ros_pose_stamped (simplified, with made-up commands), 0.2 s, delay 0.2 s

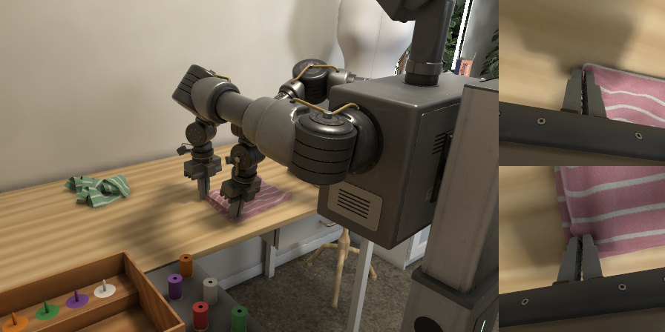R 472 110 796, 24 -1 -97, 3 -100 2, 5. L 625 112 794, -3 -2 -100, 3 -100 2, 4. Base. Camera -347 790 1392, 69 -61 -39, -65 -76 4
right_pose: {position: {x: 0.4716, y: 0.1101, z: 0.7965}, orientation: {x: 0.992, y: 0.016, z: 0.123, w: 0.010}}
right_gripper: {position: 0.0048}
left_pose: {position: {x: 0.6249, y: 0.1119, z: 0.7941}, orientation: {x: 1.000, y: 0.014, z: -0.018, w: 0.011}}
left_gripper: {position: 0.0037}
base: {forward: 0.0000, left: 0.0000, turn_left: 0.000}

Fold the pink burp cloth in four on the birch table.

right_pose: {position: {x: 0.4721, y: 0.1057, z: 0.7933}, orientation: {x: 0.992, y: 0.016, z: 0.122, w: 0.011}}
right_gripper: {position: 0.0066}
left_pose: {position: {x: 0.6257, y: 0.1088, z: 0.7919}, orientation: {x: 1.000, y: 0.014, z: -0.018, w: 0.010}}
left_gripper: {position: 0.0052}
base: {forward: -0.0001, left: 0.0000, turn_left: 0.000}
